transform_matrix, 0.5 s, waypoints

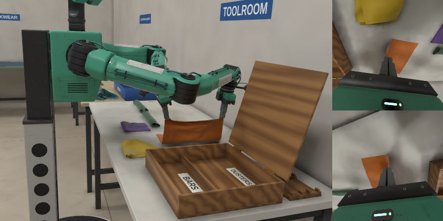R 716 -177 997, -4 13 -99, -4 -99 -13, 2. L 439 -165 997, 24 12 -96, 3 99 13, 1. Base. Camera 31 -1516 1378, 28 93 -24, 96 -28 4
right matrix: 0.998 -0.036 -0.042 0.716 -0.030 -0.991 0.133 -0.177 -0.046 -0.131 -0.990 0.997; gripper: 0.002
left matrix: -0.969 0.025 0.245 0.439 0.055 0.992 0.117 -0.165 -0.240 0.127 -0.962 0.997; gripper: 0.001
base: 0.000 0.000 0.000

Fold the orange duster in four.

right matrix: 0.998 -0.035 -0.043 0.714 -0.025 -0.975 0.219 -0.233 -0.049 -0.218 -0.975 0.938; gripper: 0.003
left matrix: -0.969 0.008 0.246 0.438 0.060 0.977 0.203 -0.221 -0.239 0.212 -0.948 0.938; gripper: 0.000
base: 0.000 0.000 -0.001
